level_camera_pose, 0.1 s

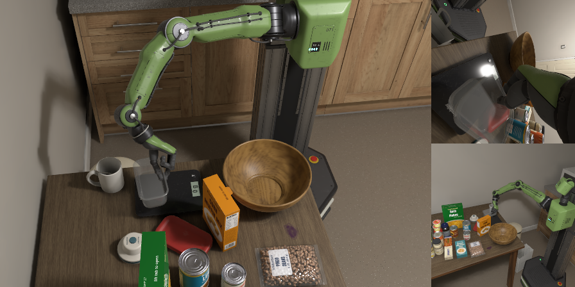R -138 1140 943, 2 81 -59, 94 19 30, 0, tips 16 41 124, 16 53 125, 7 45 63, -10 43 55. Camera 1255, 1 72 69, 100 -2 0
R466785486502581441594519530000t500500500i500500500m500500500r500500500

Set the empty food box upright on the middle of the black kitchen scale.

R470789491515579440587518546000t503519492i503481491
